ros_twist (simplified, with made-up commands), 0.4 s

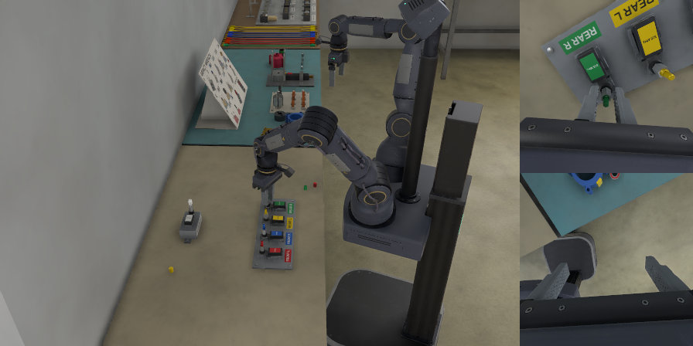R 377 -389 246, 0 0 -100, 0 -100 0, 110. L 407 240 47, 0 0 -100, 20 98 0, 22. Base. Camera -231 1576 1177, 37 -74 -57, -90 -43 -3

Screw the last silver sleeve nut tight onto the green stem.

right_twist: {linear: {x: 0.000, y: 0.000, z: 0.000}, angular: {x: 0.00, y: 0.00, z: 0.00}}
right_gripper: {position: 0.110}
left_twist: {linear: {x: 0.000, y: -0.001, z: 0.002}, angular: {x: 0.00, y: 0.01, z: 1.79}}
left_gripper: {position: 0.022}
cmd_vel: {linear: {x: 0.000, y: 0.000}, angular: {z: 0.000}}
